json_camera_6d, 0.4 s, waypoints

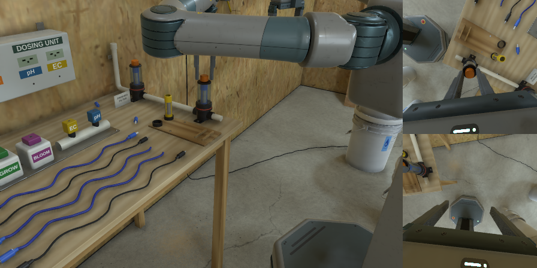R 290 -328 1146, -1 88 48, 78 -30 56, 128. L 10 -201 1099, -2 88 47, -100 -1 -1, 38. Base. Camera 1294, 1 -88 -48
{"right": {"position": [0.290, -0.328, 1.146], "rotation": [-0.632, -0.377, 0.678, 0.775, -0.297, 0.558], "gripper": 0.128}, "left": {"position": [0.010, -0.201, 1.099], "rotation": [0.006, 0.475, -0.880, -1.000, -0.012, -0.013], "gripper": 0.038}, "base": [0.000, 0.000, 0.000]}

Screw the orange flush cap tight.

{"right": {"position": [0.290, -0.328, 1.145], "rotation": [-0.632, -0.378, 0.676, 0.775, -0.296, 0.559], "gripper": 0.128}, "left": {"position": [0.009, -0.201, 1.099], "rotation": [0.874, 0.242, -0.422, -0.486, 0.414, -0.770], "gripper": 0.038}, "base": [0.000, 0.000, 0.000]}
